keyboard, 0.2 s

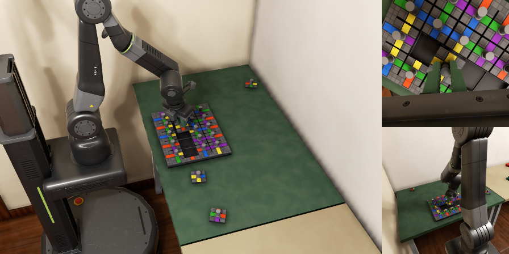R -34 1007 1090, 14 97 22, 79 2 -61, 14. Base. Camera 1079, 0 69 73, 100 0 0

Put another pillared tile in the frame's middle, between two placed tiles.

> d1 f14 s3 x5
